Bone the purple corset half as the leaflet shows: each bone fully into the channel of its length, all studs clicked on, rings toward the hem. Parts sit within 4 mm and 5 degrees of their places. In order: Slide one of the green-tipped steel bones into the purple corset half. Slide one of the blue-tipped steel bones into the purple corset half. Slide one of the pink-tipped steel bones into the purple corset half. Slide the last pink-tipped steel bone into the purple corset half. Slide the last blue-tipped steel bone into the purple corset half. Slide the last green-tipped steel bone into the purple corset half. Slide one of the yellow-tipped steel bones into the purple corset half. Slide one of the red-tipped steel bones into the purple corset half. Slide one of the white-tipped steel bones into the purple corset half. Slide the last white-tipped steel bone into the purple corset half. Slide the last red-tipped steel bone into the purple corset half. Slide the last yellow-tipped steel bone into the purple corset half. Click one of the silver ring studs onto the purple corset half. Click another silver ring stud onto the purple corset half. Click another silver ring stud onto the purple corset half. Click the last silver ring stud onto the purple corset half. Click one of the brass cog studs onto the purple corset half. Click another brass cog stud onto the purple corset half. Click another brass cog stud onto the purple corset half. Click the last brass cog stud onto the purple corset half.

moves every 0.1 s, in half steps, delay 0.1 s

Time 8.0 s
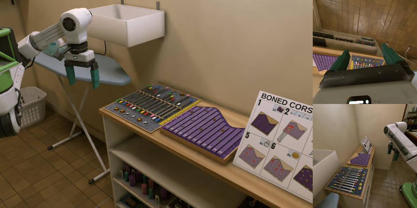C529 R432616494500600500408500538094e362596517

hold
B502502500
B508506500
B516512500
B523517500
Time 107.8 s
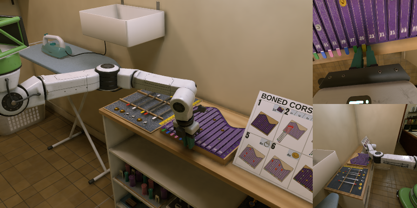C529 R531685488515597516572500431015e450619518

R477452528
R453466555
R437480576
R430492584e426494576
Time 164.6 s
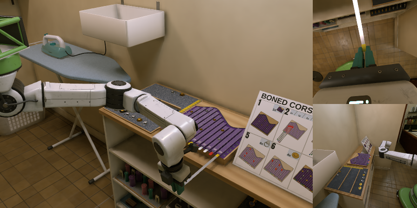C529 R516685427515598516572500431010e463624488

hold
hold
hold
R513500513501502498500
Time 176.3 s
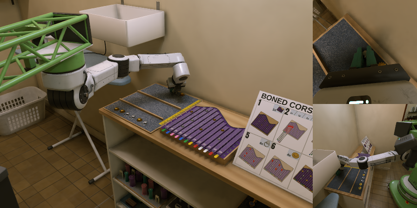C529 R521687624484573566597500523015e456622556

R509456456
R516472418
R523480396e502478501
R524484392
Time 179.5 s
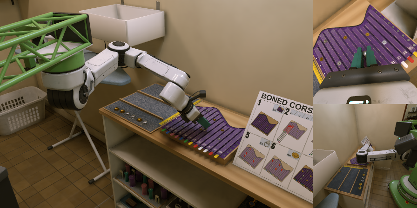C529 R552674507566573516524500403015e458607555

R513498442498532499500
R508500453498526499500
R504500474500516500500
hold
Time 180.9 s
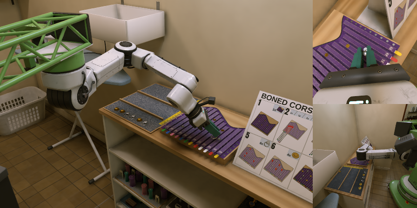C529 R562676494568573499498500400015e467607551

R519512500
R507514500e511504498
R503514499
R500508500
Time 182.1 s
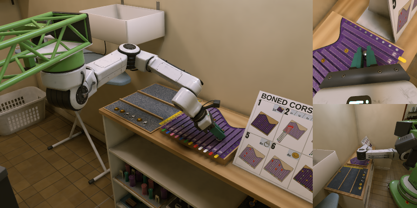C529 R565678494569572499498500400015e469609550

R497510501
R496504500
R496498500
R496496500
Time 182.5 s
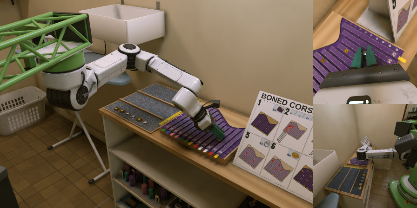C529 R565678494569572499498500400015e469609550

R497494501
hold
hold
hold
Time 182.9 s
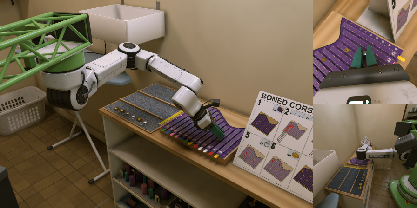C529 R565678494568573499498500400015e469608550

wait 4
R500502500
hold
hold
hold
R498488499
R493476500
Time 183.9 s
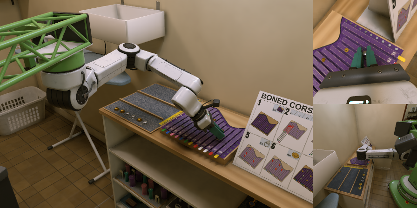C529 R565678494568573499498500400015e469608550

R476476501
R460486500
R457492501
R462494500
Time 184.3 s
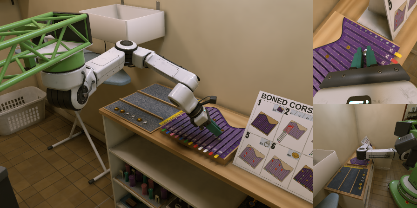C529 R560674494568573499498500400015e465605552

R477496499
hold
hold
hold
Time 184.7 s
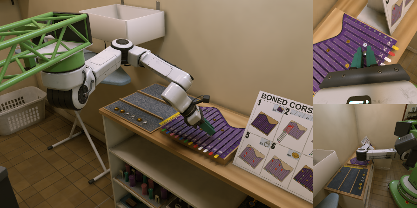C529 R555673494568573499498500400015e462604554

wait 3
R514502500
R532508499
R542512498
R540512500
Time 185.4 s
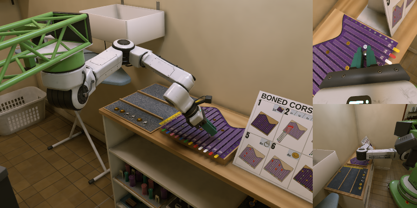C529 R559674494568573499498500400015e466606552

R529512499
R517514499
R507516500
R503514499
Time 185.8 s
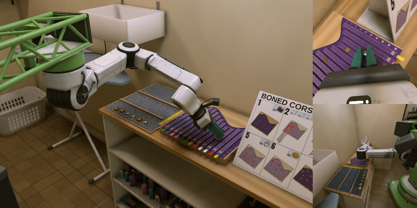C529 R565677494568573499498500400015e469608550

R500508500
hold
hold
R504510500
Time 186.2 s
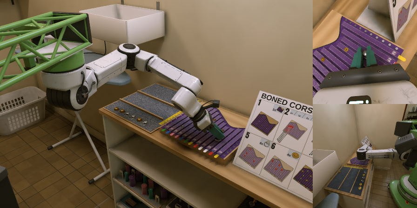C529 R564678494568573498498500400015e469609550

R506516499
R507518500
R509520501
R509520501
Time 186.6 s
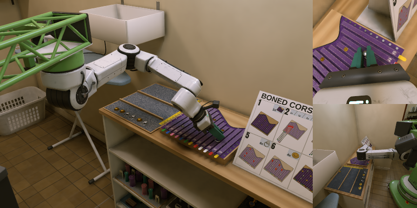C529 R564679494568573499498500400015e469609550

R509518501
R506510502
R503500499
R502494501
R501490498
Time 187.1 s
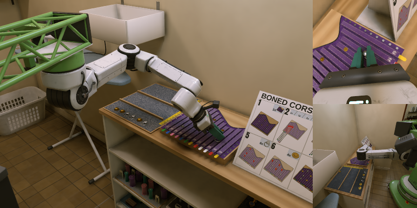C529 R564679494568573499498500400015e469609550

hold
hold
hold
hold
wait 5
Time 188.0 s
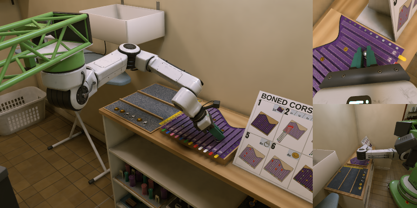C529 R564679494568574499498500400015e469609550

R500492500
hold
hold
R502492501501500498510
R502492501501500498507
hold
R500492500499500497500
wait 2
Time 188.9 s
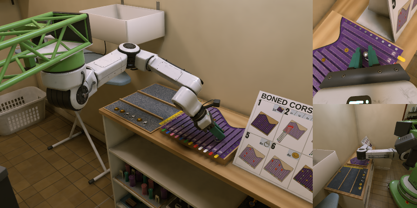C529 R565678494568573498498500400022e469608550

R500502500
R500502500
hold
hold
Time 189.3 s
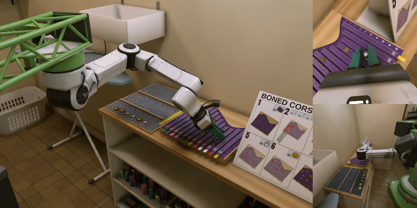C529 R565678494568573498498500400022e469608550

hold
R491486504501498503500
R478474512500494507500
R449478529499486513500
R423496543499478521512
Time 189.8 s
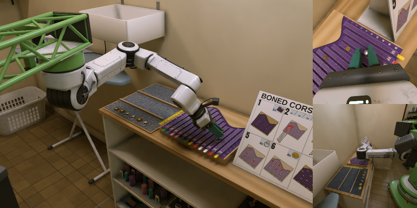C529 R562676495567574500500500400022e467606551

R407502553498474525500
R403504552498472525500
R400504553496472526500e442468517
R400504553493472526500e438470515
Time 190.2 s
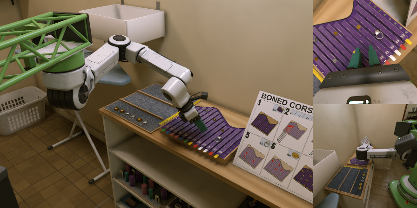C529 R542675506551585510520500402033e454598556

R400504553493472526500e433476517
R400504550491472525500e429480514
R400504550489472524500e427484511
R400504550489472524500e424484508
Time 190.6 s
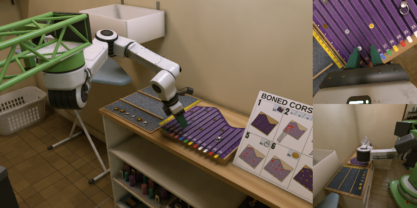C529 R524676516535593513536500407034e443594558

R401502551489474524500e421484505
R402502549488474523500e415490503
R402502547486472522500e416494499
R403502545484472521500e413496495
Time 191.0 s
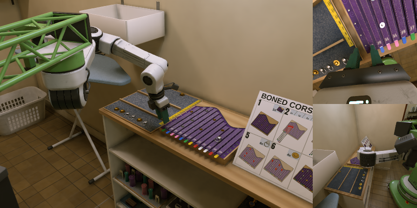C529 R503677527517598511554500416034e426591560

R408506544485474519500e420498492
R420512540487478518500e429504493
R449524524491486511500
R477532509494494506500
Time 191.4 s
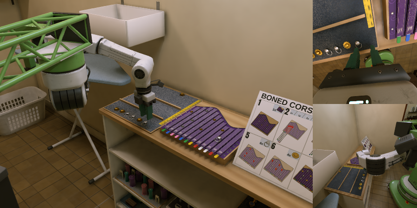C529 R484678536502600502569500427034e409591558

R493524503
hold
R500500500
hold
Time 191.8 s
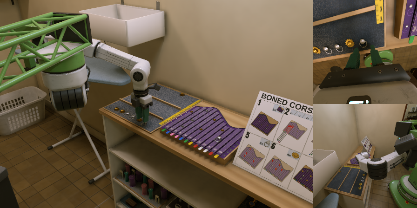C529 R481683537500600499570500429034e407595559

hold
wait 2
R510508514500500500492
R517518525
R515526521
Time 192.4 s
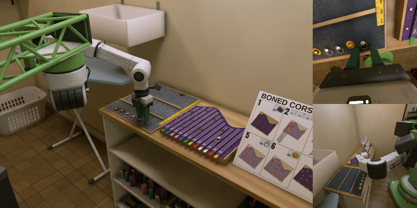C529 R482684539500600500571500429034e407595559

R507528511
R503522507e508508503
R502514501
hold
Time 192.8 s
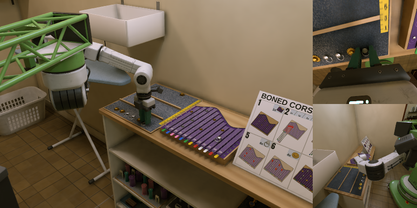C529 R484689541500600500570500429026e409599560

hold
hold
R500500500500500500474
hold
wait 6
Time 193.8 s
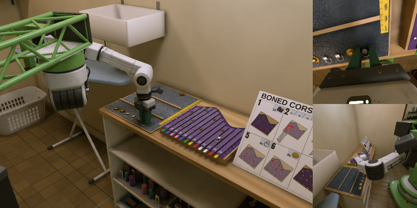C529 R484689541500600500570500429022e410599560

hold
hold
hold
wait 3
R500478500
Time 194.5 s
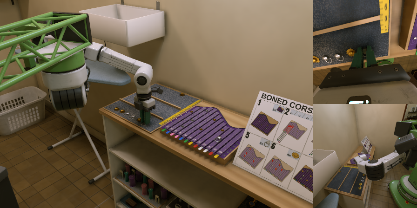C529 R484689541500600500570500429015e410599560

R502454497
R519440486
R542440475e540466500
R568460460e576476503
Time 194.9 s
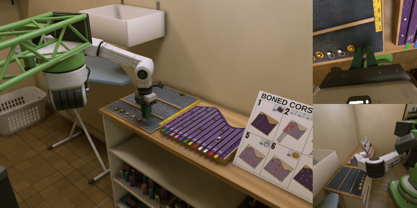C529 R488679539500600500570500429015e413593559

R585482447500502500500e598496505
R594496441e610508501
R595496440e616508493
R594498441501502498500e610508487
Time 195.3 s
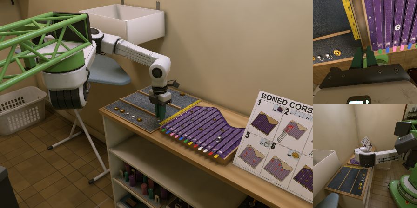C529 R504676529499600500570500429015e429593560

R590498444e601510483
R571498455e580508482
R551498468e554506487
R526498486e526504493
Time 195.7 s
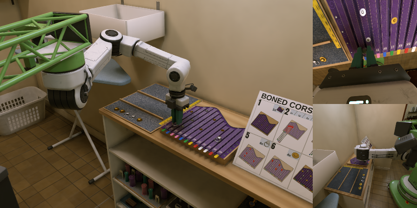C529 R522676518500600500569500428015e452595556

Re509500496
R500498500
hold
hold
hold
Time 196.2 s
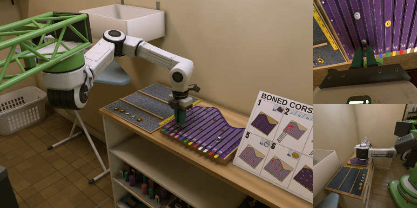C529 R523676517500600500569500428015e454595556

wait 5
R510508511
R519514519
R515518517
R509518508
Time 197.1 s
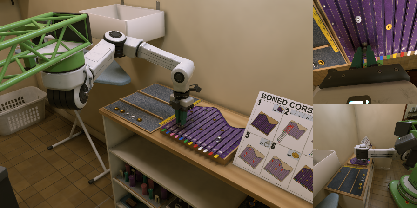C529 R525677519500600500569500428015e454597556

R504516505
R502514501
R500508500
hold
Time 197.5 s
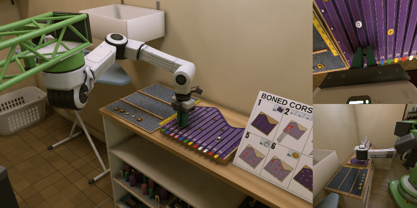C529 R527681520500600500569500428015e455599556

hold
R499510502500500500500
R499516502
R499520502
R499522502
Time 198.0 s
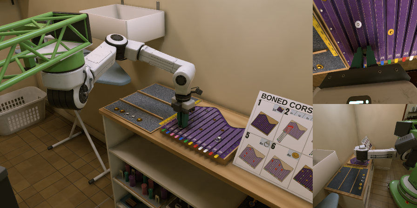C529 R527681520500600499569499428015e455600556

R499522502
hold
R499514502e500500500
R499504502e501492498
R499498502
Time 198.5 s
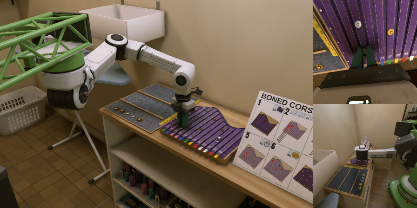C529 R527681520500600499569500428015e455599555

R499492502
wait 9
R499494502
hold
hold
R499494502500500500510
R499494502500500500507
hold
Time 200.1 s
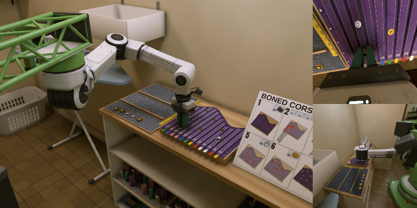C529 R527681520500600499569499428015e455599556

hold
hold
hold
hold
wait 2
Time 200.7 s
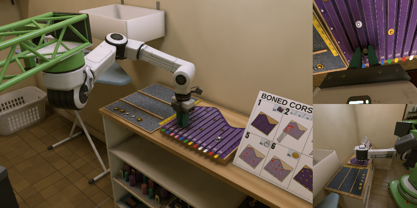C529 R526681520500600499569499428022e455599556

R492486505
R479474510
R451478526
R430492536
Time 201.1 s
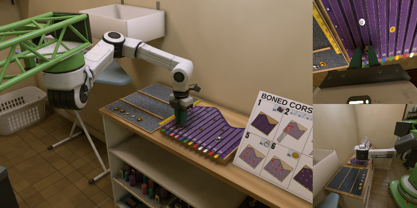C529 R522677523500600499569499428022e449597557

R447498528e440514516
Re475540510
R498500499e490562508
Re491568506
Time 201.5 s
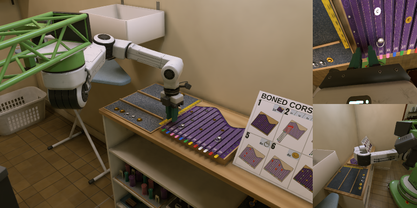C529 R515677526500600499569499427022e441600559

hold
hold
R492500505502500501512
R457500523
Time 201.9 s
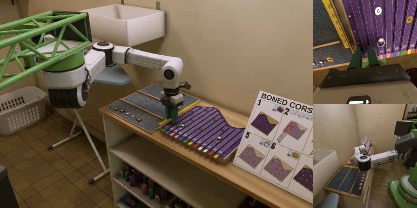C529 R515677526500600499569499428022e440609560

R422498541500498500500
R405498549
R405500549e382578496
R403500548
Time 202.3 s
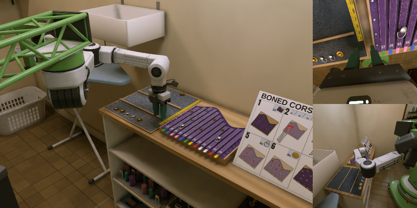C529 R496677536500600500570500428034e418614561

R402500549500498500500
R404496551
R405502549
R413506544e408512466
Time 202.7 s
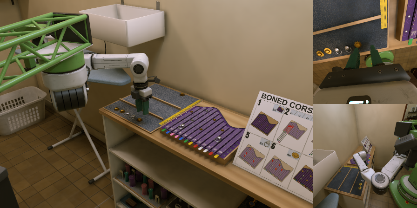C529 R479677545501600500570499429034e399619558

R426512538e425532465
R454526523
R480532509502498501500
R496522502
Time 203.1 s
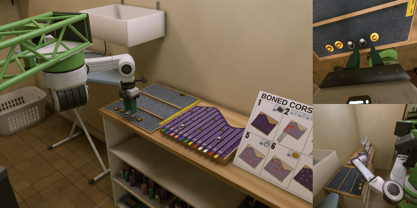C529 R466681552501600500570499429034e383624551

hold
hold
hold
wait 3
R509508513500500500492
